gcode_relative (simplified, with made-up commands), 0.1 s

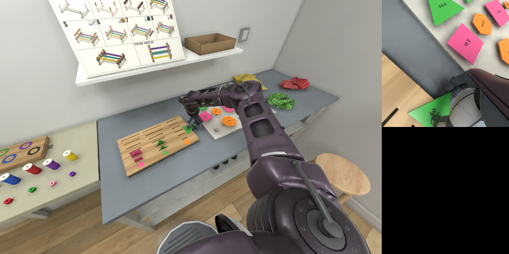R 563 -271 24, -5 47 -88, 8 -88 -47, 28, tips 12 19 104, 20 60 105, 5 60 105, -8 34 55, -18 33 50. Base. Head -28 47. Camera 122 -40 563, 60 -32 -73, -47 -88 0

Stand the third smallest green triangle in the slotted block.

G91 G1 X0.0 Y0.0 Z0.0 A-0.1 B-0.2 C0.3 S18.7
